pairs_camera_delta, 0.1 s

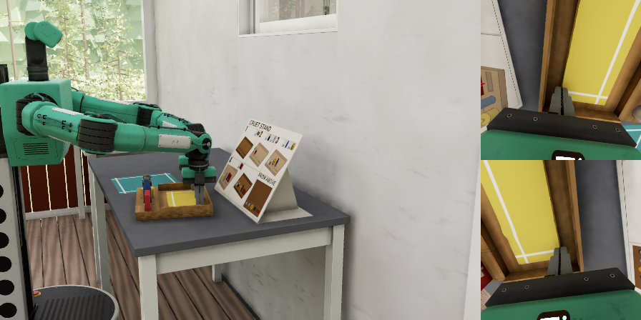R -139 144 1705, 1 98 22, 98 -5 17, 2. L -175 104 1910, 0 98 22, -99 4 -16, 2. Base. Camera 546, -1 -98 -22

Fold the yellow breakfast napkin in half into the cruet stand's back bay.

R: position x=+0 y=+0 z=-1 rotation rx=+0.0 ry=+0.1 rz=+0.0 grip=+16 | L: position x=-1 y=+0 z=+0 rotation rx=+0.1 ry=+0.0 rz=+0.0 grip=+16 | base forward=+0 left=+0 turn_left=+0.0
